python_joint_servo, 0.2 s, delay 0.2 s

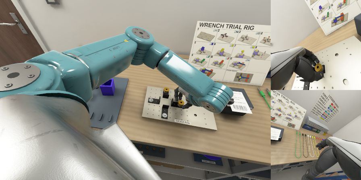R joints 145 50 -123 100 94 -65 46, 537 -279 345, 1 1 -100, 100 0 1, 96, tips 15 -12 123, 21 106 124, 4 106 125. L joints 86 23 -103 99 55 -108 143, 479 170 43, 2 4 -100, -42 -90 -5, 31, tips 16 -24 124, 24 -70 125, 6 -70 125. Torso joints 345. Base. Head 50 50. Camera 105 59 517, 42 49 -76, 76 -65 0
right.servo_j([2.523, 0.879, -2.154, 1.737, 1.639, -1.129, 0.810])
right.gripper.move(0.096)
right.move_thumb(0.015, -0.012, 0.123)
right.move_index(0.021, 0.106, 0.124)
right.move_middle(0.004, 0.106, 0.125)
left.servo_j([1.501, 0.396, -1.799, 1.732, 0.958, -1.879, 2.503])
left.gripper.move(0.031)
left.move_thumb(0.016, -0.024, 0.124)
left.move_index(0.024, -0.070, 0.125)
left.move_middle(0.006, -0.070, 0.125)
torso.move(0.345)
base.move(0.000, 0.000, 0.000)
head.move(0.868, 0.867)

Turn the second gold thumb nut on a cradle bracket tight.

left.servo_j([1.506, 0.405, -1.806, 1.747, 0.942, -1.862, 2.477])
left.gripper.move(0.022)
left.move_thumb(0.016, -0.028, 0.124)
left.move_index(0.024, -0.065, 0.125)
left.move_middle(0.006, -0.064, 0.125)
head.move(0.866, 0.866)
